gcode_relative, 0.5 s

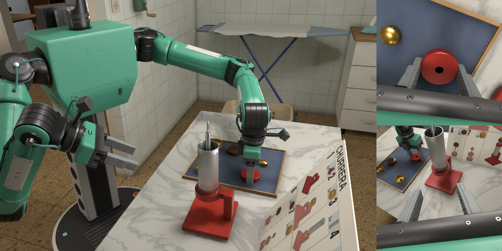R 613 -177 233, 41 75 -53, 88 -48 0, 59. L 676 199 21, 0 0 -100, 57 -82 0, 58. Base. Camera 1165 -476 633, -67 58 -47, 67 74 -3

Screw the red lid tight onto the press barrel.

T2 G91 G1 X2.0 Y-12.3 Z58.8 A0.0 B0.1 C3.8 S48.9
